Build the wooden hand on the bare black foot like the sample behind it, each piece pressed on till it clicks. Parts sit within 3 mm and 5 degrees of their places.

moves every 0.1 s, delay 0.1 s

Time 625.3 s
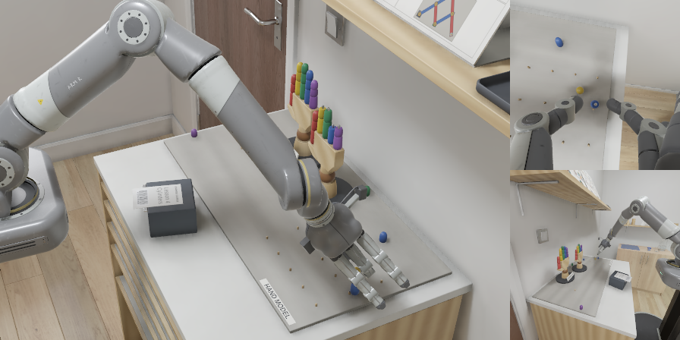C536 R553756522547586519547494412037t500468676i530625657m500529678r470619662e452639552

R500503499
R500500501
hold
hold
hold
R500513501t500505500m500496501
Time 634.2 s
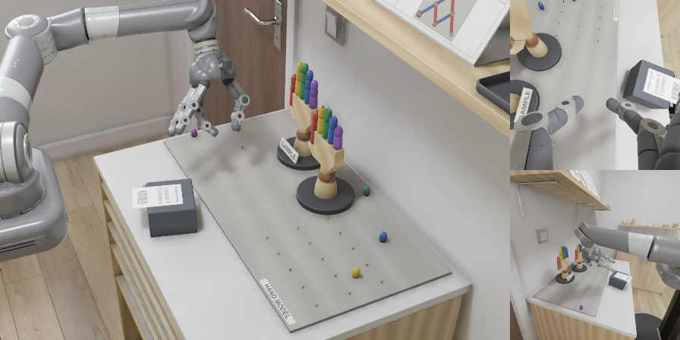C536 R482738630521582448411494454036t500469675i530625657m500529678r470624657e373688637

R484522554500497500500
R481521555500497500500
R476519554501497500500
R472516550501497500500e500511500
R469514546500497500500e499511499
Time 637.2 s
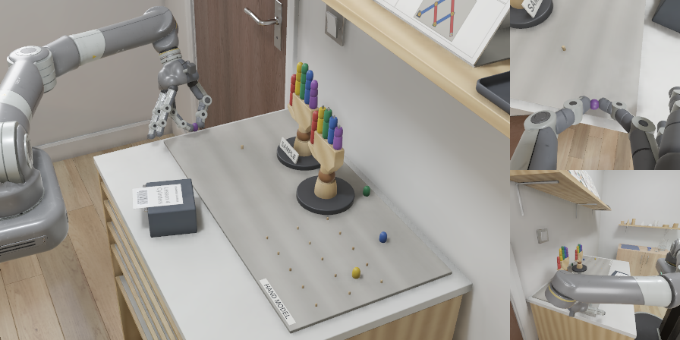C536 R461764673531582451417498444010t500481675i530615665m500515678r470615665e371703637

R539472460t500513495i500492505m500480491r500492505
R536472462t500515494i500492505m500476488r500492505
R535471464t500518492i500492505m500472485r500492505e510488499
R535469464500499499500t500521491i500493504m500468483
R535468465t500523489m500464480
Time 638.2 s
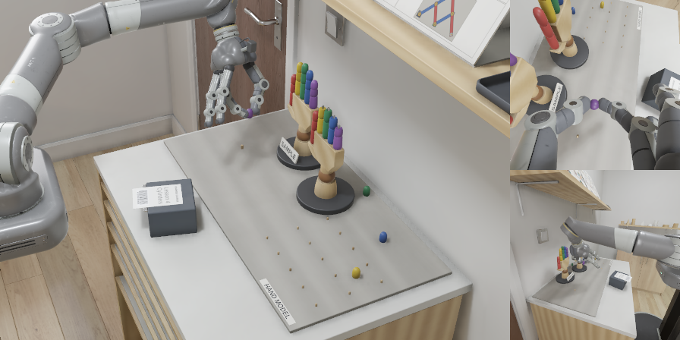C536 R501726632527582450417494445009t500481675i530598675m500514677r470600675e391679634

R531468463
R532474459
R533480456499501500500
R535485455
R536489455500501499500
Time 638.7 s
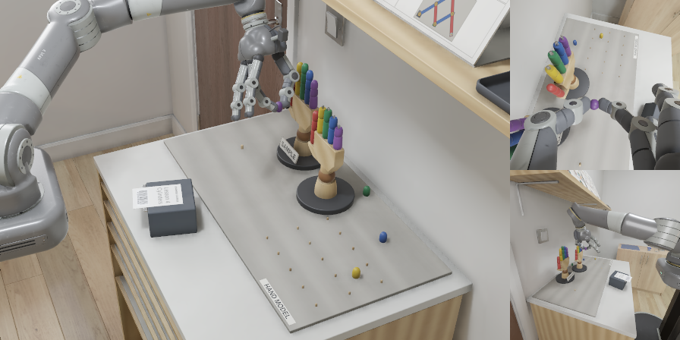C536 R517712612527582449416494446009t500481675i530598675m500514677r470600675e403671630

R538492458500501499500e536499485
R542493462500501500500
R544497477
R542500499t500522490i500499500m500464480
R531505513t500525488m500461477
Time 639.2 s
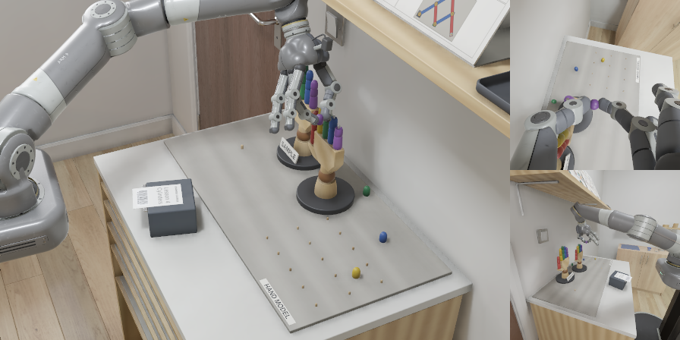C536 R539708592525582449415493448009t500481675i530598675m500514677r470600675e425669619

R518509515i500499500
R507509511i500498501
R502504506t500523489i500497501m500464479
R500501503t500518493i500495502m500471485r500498501
Rt500512495i500495502m500479490r500497501
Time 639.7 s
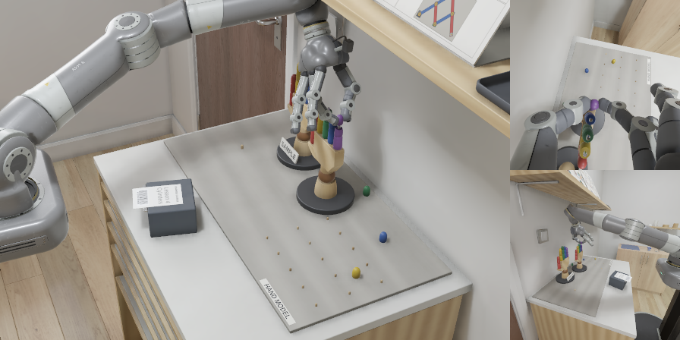C536 R549711597525582448415493448009t500481675i530595676m500514677r470600675e436673613

Rt500510496i500498501m500481492r500498501
R500500500
R500501499500500499500i500502499r500499500
R500502499i500502499r500500499
R500504500
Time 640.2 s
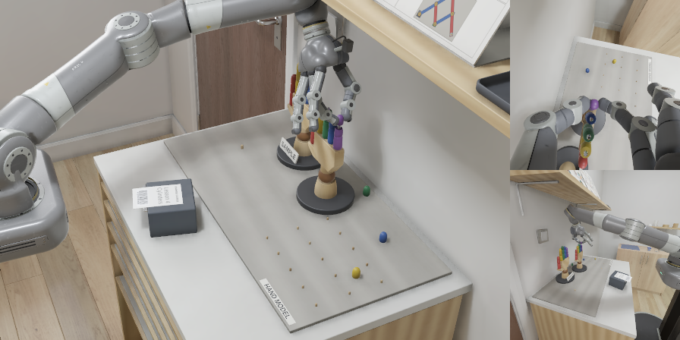C536 R549711597526582449415494447011t500480675i530592678m500514678r470597676e435673613

R501506500i500502499r500498500
R500507500
R500507500t500514495m500477489
Rt500517493m500473486
Rt500519492m500469484
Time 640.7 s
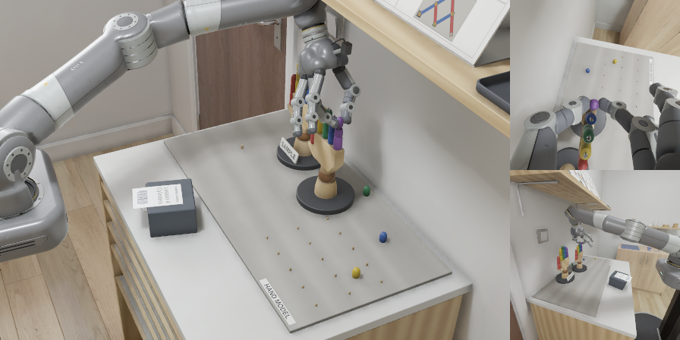C536 R549713597527581448415495447010t500481675i530594676m500514677r470594676e435674614

Rt500522490m500466481
Rt500524489m500463478
R500504501t500525488m500461477
R500501501
R500500500
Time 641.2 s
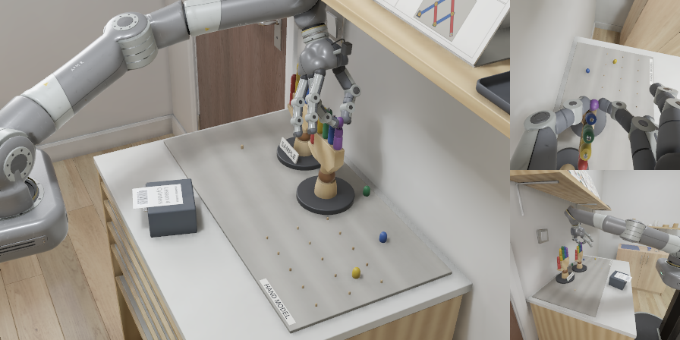C536 R549713597527581448415495447009t500481675i530594676m500514677r470594676e435674614

hold
hold
hold
R500499499
R500497498
R500499498t500523489m500464479
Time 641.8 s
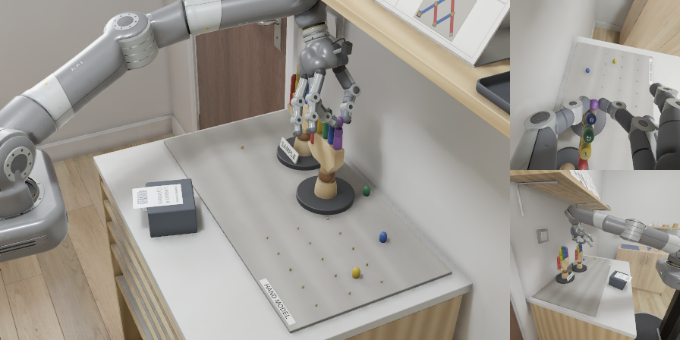C536 R549712597527582449415494447009t500481675i530594676m500514677r470594676e435673614

R500502499t500518493i500497501m500471485r500497502
R500505500t500512496i500495502m500479491r500495502
R500508501i500497501m500480491r500497501
Rt500515494i500501500m500475488r500501500
Rt500518493m500471485r500503499
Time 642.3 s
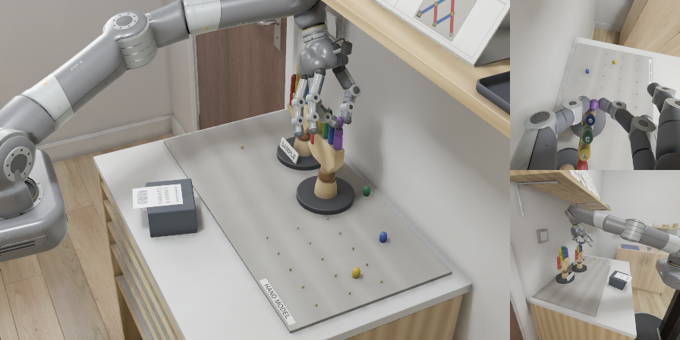C536 R549712596527581448415495447010t500481675i530591678m500514677r470590678e435674614

Rt500520491i500503499m500468482r500503499
Rt500523490m500464480
Rt500525488m500461476
R501502501m500461477
R501498501
hold
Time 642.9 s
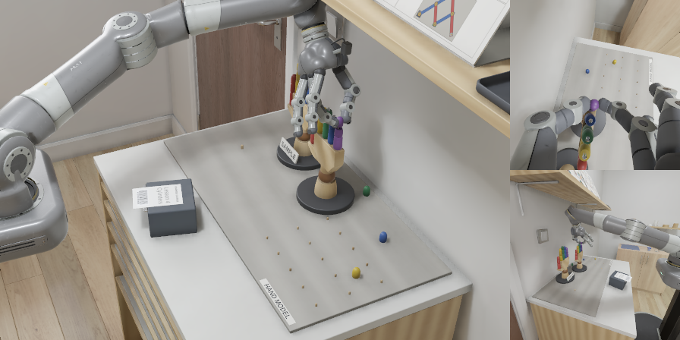C536 R549712596527581448415495447009t500481675i530594677m500514677r470594677e435674614

R500501500t500523490m500464479
R500505500t500517493i500498501m500471485r500498501
R500508500t500512496i500495502m500479490r500495502
Rt500513495i500498501m500477489r500498501
Rt500516494i500501500m500473487r500501500
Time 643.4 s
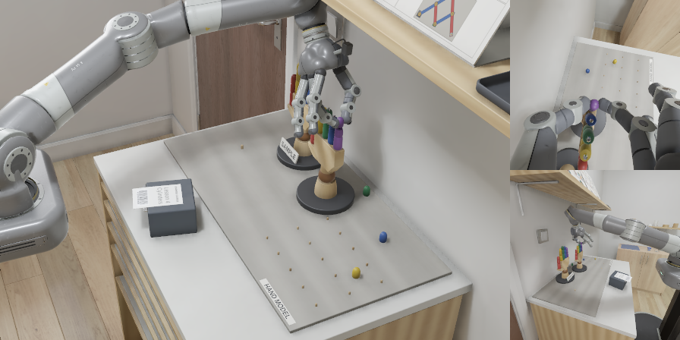C536 R549713596527581448415495447010t500481675i530592677m500514677r470592677e435674614

Rt500519492i500503499m500469484r500503499
Rt500521491i500502499m500466481
Rt500525488i500501499m500461476
R500503500r500501499
R500500500m500461477
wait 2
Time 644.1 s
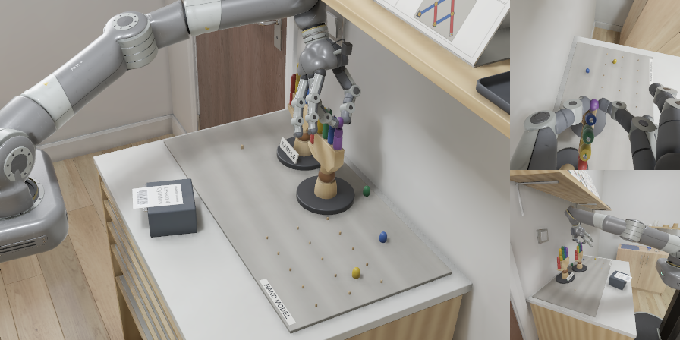C536 R549713596527581448415494447009t500481675i530594677m500514677r470594677e435674614

hold
R501498500
R501497501
Rt500523490m500464479
R500502500t500517493i500497501m500471485r500497501
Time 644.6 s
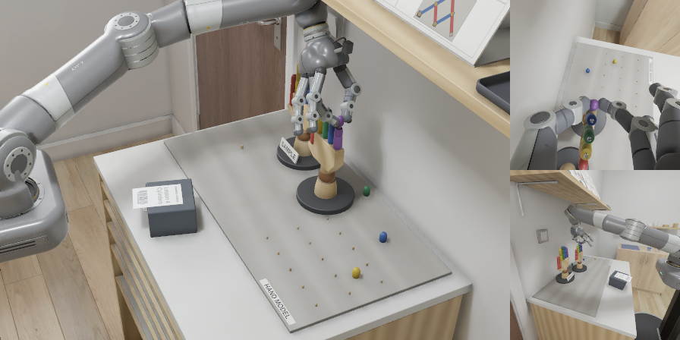C536 R549712597526582449415494447009t500481675i530594676m500514677r470594676e435673613

R500505499t500512496i500495502m500479491r500495502
R500507500t500510497i500498501m500481492r500498501
R500507500t500513495i500501500m500477489r500501500
Rt500517494i500503499m500473487r500503499
Rt500519492m500470484
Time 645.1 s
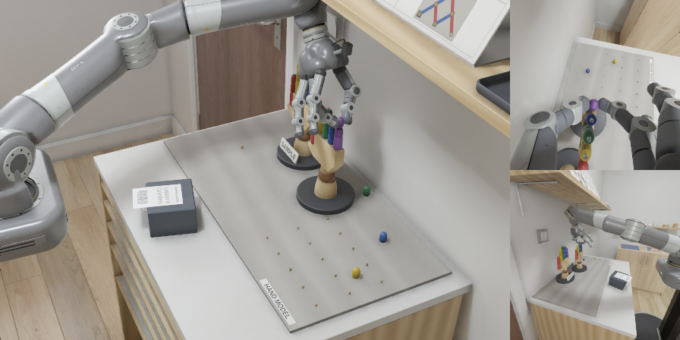C536 R549713596527581448415495447010t500480675i530592677m500514677r470592677e435674614

Rt500522490i500502499m500466481
R500505501t500525488m500461477
R500502501r500501500
R501500500
R501500500
R500500500
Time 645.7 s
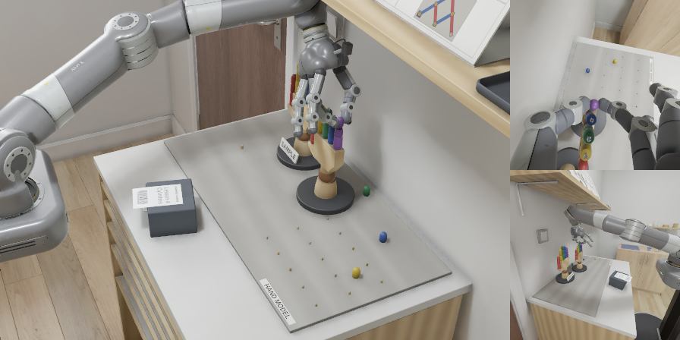C536 R549713597527581448415494447009t500481675i530594676m500514677r470594677e435674613

hold
Rt500523489m500464479
Rt500518493i500495502m500471485r500496501
R499499500t500512496i500494502m500479491r500495502
R497497499t500510497i500497501m500481492r500497501
R498498499i500501500r500501500
R499502500t500511496i500503499r500503499
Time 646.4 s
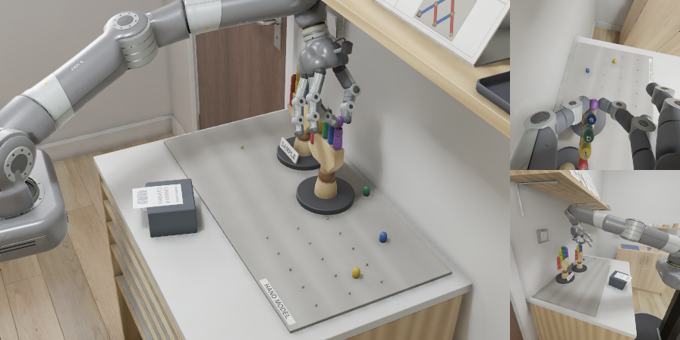C536 R548712597527582449415494447011t500480675i530589678m500514677r470590678e434673614

R500506500
R500508500i500502499r500502499
Rt500514494i500502499m500477489
Rt500517493i500502499m500473487
Rt500519492m500469484
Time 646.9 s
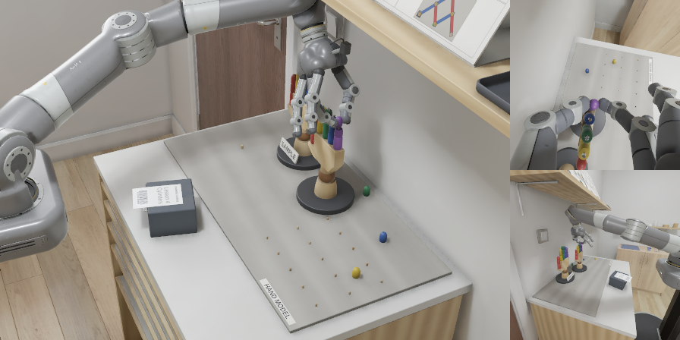C536 R548712596527581448415495447010t500481675i530593677m500514677r470594677e434673614

Rt500521491m500466481
Rt500525488m500461476
R501502501
R502498502m500461477
R502496501
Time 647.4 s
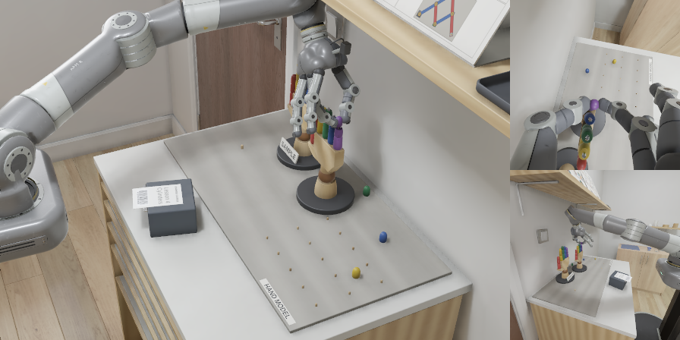C536 R548712597527581448415495447009t500481675i530594676m500514677r470594677e434673614

R501495500t500523490m500464480
Rt500518493i500497501m500471485r500497501
Rt500512496i500495502m500479491r500495502
Rt500510496i500497501m500482492r500498501
Rt500511496i500501500r500501500
